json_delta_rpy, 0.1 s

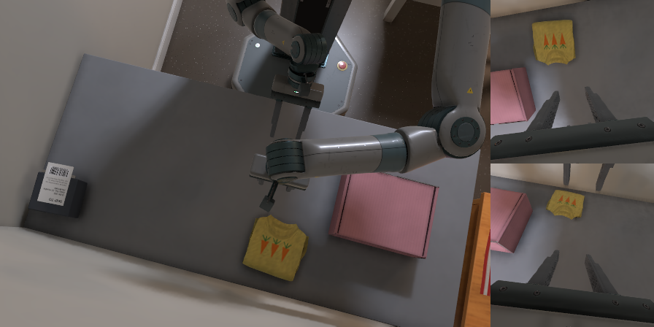R 482 5 124, 64 1 -77, 1 -100 0, 60. L 634 8 204, 3 1 -100, 0 -100 -1, 60. Base. Camera 792 -29 1245, -18 -5 -98, -25 97 0

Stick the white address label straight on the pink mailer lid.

{"base": {"forward": -0.2, "left": -8.8, "turn_left": 0.0}}
